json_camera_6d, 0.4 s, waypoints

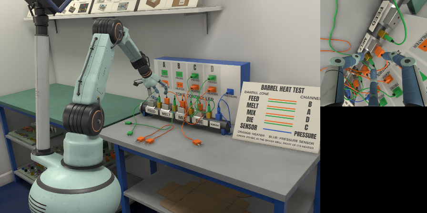R -4 -70 1781, 42 66 62, 51 -74 44, 49, tips 0 -33 146, 29 16 146, -28 16 146. Base. Camera 1443, -7 -95 -30
{"arm": {"position": [-0.004, -0.070, 1.781], "rotation": [-0.752, -0.130, 0.646, 0.506, -0.743, 0.439], "gripper": 0.049, "thumb": [0.000, -0.033, 0.146], "index": [0.029, 0.016, 0.146], "middle": [-0.028, 0.016, 0.146]}, "base": [0.000, 0.000, 0.000]}

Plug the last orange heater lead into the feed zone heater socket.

{"arm": {"position": [-0.048, -0.038, 1.694], "rotation": [-0.736, -0.006, 0.677, 0.610, -0.440, 0.659], "gripper": 0.049, "thumb": [0.000, -0.033, 0.146], "index": [0.029, 0.016, 0.147], "middle": [-0.027, 0.016, 0.146]}, "base": [0.000, 0.000, 0.000]}
